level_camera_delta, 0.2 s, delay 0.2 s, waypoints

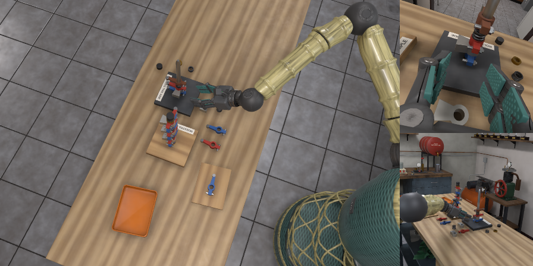R 48 1291 670, -81 50 31, 36 0 93, 54. Camera 1364, 4 93 37, 100 -4 0

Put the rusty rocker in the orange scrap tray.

R440436531500500500492
